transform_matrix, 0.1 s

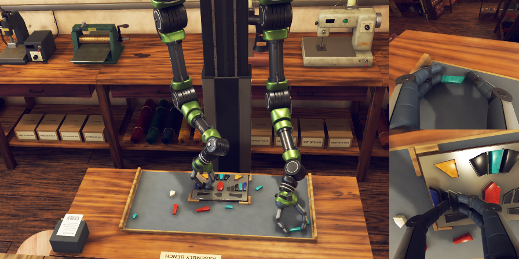R 441 -83 907, 0 0 -100, 6 100 0, 14, tips 0 -15 145, 12 15 146, -12 15 147. L 666 298 894, 77 27 -57, 22 -96 -15, 45, tips 0 32 146, 12 -31 147, -12 -31 147. Base. Camera 1913 122 2356, -78 -12 -61, -10 99 -7
right matrix: -0.998 0.055 0.000 0.441 0.055 0.998 0.002 -0.083 0.000 0.002 -1.000 0.907; gripper: 0.014; thumb: 0.000 -0.015 0.145; index: 0.012 0.015 0.146; middle: -0.012 0.015 0.147
left matrix: 0.591 0.223 0.775 0.666 0.010 -0.963 0.269 0.298 0.806 -0.151 -0.572 0.894; gripper: 0.045; thumb: 0.000 0.032 0.146; index: 0.012 -0.031 0.147; middle: -0.012 -0.031 0.147
base: 0.000 0.000 0.000

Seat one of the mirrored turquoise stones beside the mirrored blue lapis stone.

right matrix: -0.998 0.055 -0.001 0.442 0.055 0.998 0.002 -0.083 0.001 0.002 -1.000 0.908; gripper: 0.017; thumb: 0.000 -0.017 0.145; index: 0.012 0.017 0.146; middle: -0.012 0.018 0.147
left matrix: 0.596 0.224 0.771 0.666 0.010 -0.962 0.271 0.299 0.803 -0.154 -0.576 0.891; gripper: 0.028; thumb: 0.000 0.027 0.145; index: 0.012 -0.028 0.146; middle: -0.012 -0.028 0.146
